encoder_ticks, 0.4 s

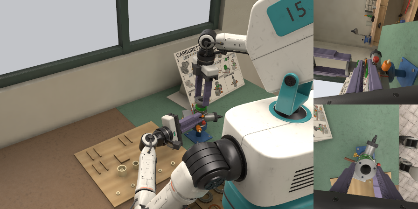R joints 107 6 -102 60 -70 90 -37, 544 -24 197, -1 0 -100, -100 0 1, 57. L joints 15 24 -21 98 -73 50 -146, 502 9 139, 32 -95 0, -28 -9 -96, 12. Torso joints 389. Base. Camera -437 557 914, 78 -30 -55, -36 -93 1
3262,2112,891,2730,1248,3072,1622,57,2223,2322,1806,3157,1218,2614,387,12,389,0,0,2048

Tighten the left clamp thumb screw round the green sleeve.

3262,2113,891,2731,1246,3070,1623,47,2247,2372,1745,3156,1290,2562,918,12,389,0,0,2048
